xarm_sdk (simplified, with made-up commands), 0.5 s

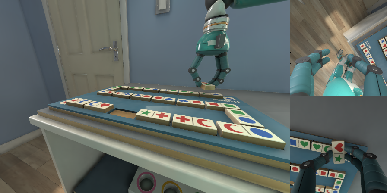R 528 -163 75, 0 -1 -100, 1 -100 1, 25, tips 0 -21 145, 12 21 146, -12 20 147. L 345 391 217, -1 1 -100, 60 -80 -1, 45, tips 0 31 145, 12 -30 147, -12 -30 147. Base. Head 6 17. Camera 181 9 128, 95 10 -30, 10 -99 0
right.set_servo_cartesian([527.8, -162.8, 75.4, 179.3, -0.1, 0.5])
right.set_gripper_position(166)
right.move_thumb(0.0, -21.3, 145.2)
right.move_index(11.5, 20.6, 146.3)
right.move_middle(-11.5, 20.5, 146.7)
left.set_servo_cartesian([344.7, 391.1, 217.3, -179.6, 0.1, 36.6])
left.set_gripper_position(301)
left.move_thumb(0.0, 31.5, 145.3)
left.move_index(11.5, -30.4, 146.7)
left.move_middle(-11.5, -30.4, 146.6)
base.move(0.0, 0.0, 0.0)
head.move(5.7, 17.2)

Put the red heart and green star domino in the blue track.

right.set_servo_cartesian([446.8, -40.4, 75.2, 179.7, 0.7, 38.4])
right.set_gripper_position(66)
right.move_thumb(0.0, -11.4, 141.8)
right.move_index(11.5, 11.8, 143.5)
right.move_middle(-11.5, 12.4, 144.2)
left.set_servo_cartesian([344.6, 391.5, 217.3, -179.6, 0.0, 36.6])
left.set_gripper_position(302)
left.move_thumb(0.0, 32.1, 145.2)
left.move_index(11.5, -30.8, 146.6)
left.move_middle(-11.5, -30.2, 146.7)
head.move(5.6, 17.3)
